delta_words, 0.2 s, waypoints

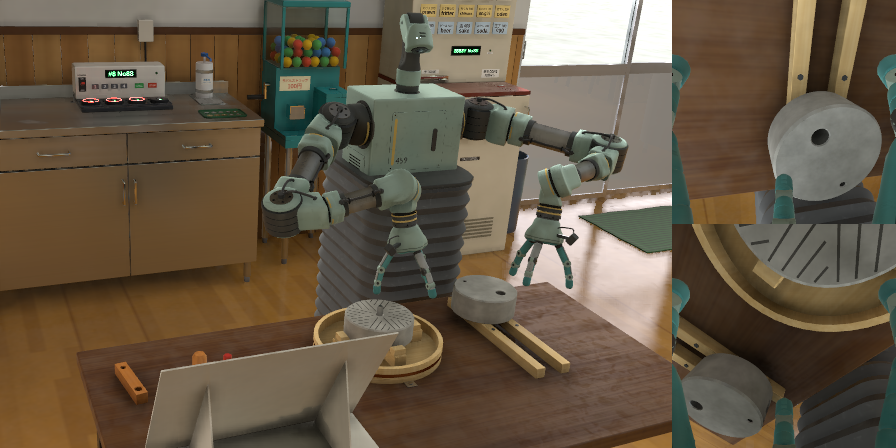R 234 829 1791, 18 98 -13, -49 20 85, 142, tips 0 -82 146, 71 41 146, -71 41 146. L 545 816 1848, -10 96 -25, -50 -27 -82, 142, tips 0 82 147, 71 -41 147, -71 -41 147. Base. Camera 958, 2 36 93, 100 -7 0

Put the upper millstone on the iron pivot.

R right 20 away 20 tipaway 2 cw 2 tipright 2t500500500i500500500m500500500 L left 2 down 8 away 8 tipaway 5 cw 3 tipleft 3t500499500m501500500 B500501500
